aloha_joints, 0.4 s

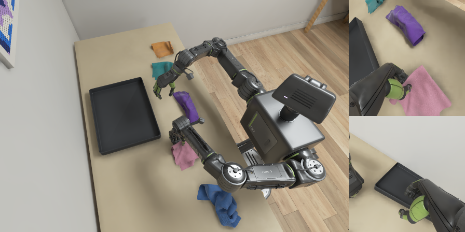R joints 112 86 -88 117 86 -71 35, 440 -364 959, 10 14 -99, 100 -1 10, 40, tips 15 19 124, 21 74 125, 4 74 125, -13 75 122, -27 77 109. L joints 98 -10 -98 67 104 -75 -14, 422 -140 814, -1 45 -89, -1 89 45, 0, tips 17 -44 122, 20 -60 125, 4 -58 125, -13 -55 122, -28 -57 109. Torso joints 258. Base. Camera 618 275 1835, -18 -49 -85, -94 33 0
[1.715, -0.168, -1.703, 1.175, 1.810, -1.308, -0.247, 0.00, 0.017, -0.044, 0.122, 0.020, -0.060, 0.125, 0.004, -0.058, 0.125, -0.013, -0.055, 0.122, -0.028, -0.057, 0.109, 1.955, 1.508, -1.528, 2.041, 1.496, -1.239, 0.615, 0.42, 0.015, 0.019, 0.124, 0.021, 0.074, 0.125, 0.004, 0.074, 0.125, -0.013, 0.075, 0.122, -0.027, 0.077, 0.109, 0.258, 0.000, 0.000, 0.000]

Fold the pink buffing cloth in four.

[1.662, -0.243, -1.665, 1.071, 1.747, -1.372, -0.268, 0.00, 0.017, -0.056, 0.117, 0.020, -0.050, 0.121, 0.005, -0.055, 0.123, -0.013, -0.055, 0.122, -0.028, -0.057, 0.109, 1.954, 1.508, -1.529, 2.041, 1.496, -1.238, 0.616, 0.41, 0.015, 0.019, 0.124, 0.021, 0.075, 0.125, 0.004, 0.075, 0.125, -0.013, 0.075, 0.122, -0.028, 0.077, 0.109, 0.258, 0.000, 0.000, 0.000]
